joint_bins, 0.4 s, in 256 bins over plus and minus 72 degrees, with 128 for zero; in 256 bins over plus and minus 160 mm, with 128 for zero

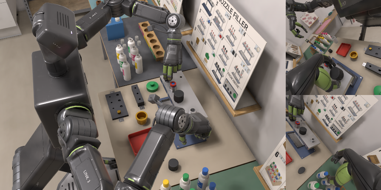R joints 143 81 -118 126 -85 72 -155, 391 -296 316, -1 0 -100, 94 34 -1, 45, tips 15 17 124, 24 77 125, 7 77 125, -10 40 66, -21 39 60. L joints 99 38 -98 87 132 -76 -72, 452 110 218, 0 1 -100, 42 91 1, 46, tips 15 -16 124, 23 -77 125, 6 -77 125, -10 -41 63, -22 -40 56. Torso joints 384. Base. Camera 126 -813 1151, 15 66 -74, 96 -27 -5

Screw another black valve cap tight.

128 128 128 128 128 128 128 120 128 128 128 128 128 128 128 128 128 128 128 128 128 128 128 148 142 105 160 98 174 213 123 128 128 128 128 128 128 128 128 128 128 128 130 127 128 129 129 128 128 128
